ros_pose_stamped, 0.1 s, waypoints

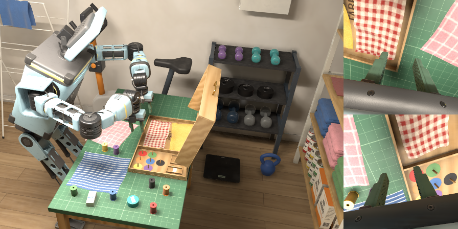R 501 -100 115, 13 1 -99, 99 -4 13, 46. L 504 82 117, 14 0 -99, -99 0 -14, 46. Base. Camera 885 -1569 1280, -11 81 -57, 99 17 4
right_pose: {position: {x: 0.5008, y: -0.0997, z: 0.1149}, orientation: {x: 0.719, y: 0.692, z: 0.053, w: 0.042}}
right_gripper: {position: 0.0457}
left_pose: {position: {x: 0.5042, y: 0.0825, z: 0.1174}, orientation: {x: -0.705, y: 0.706, z: -0.050, w: 0.053}}
left_gripper: {position: 0.0461}
base: {forward: 0.0000, left: 0.0000, turn_left: 0.000}

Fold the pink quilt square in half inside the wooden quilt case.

right_pose: {position: {x: 0.4989, y: -0.0993, z: 0.1159}, orientation: {x: 0.719, y: 0.692, z: 0.052, w: 0.042}}
left_pose: {position: {x: 0.5019, y: 0.0829, z: 0.1189}, orientation: {x: -0.704, y: 0.707, z: -0.050, w: 0.054}}
base: {forward: -0.0495, left: -0.0058, turn_left: 0.000}
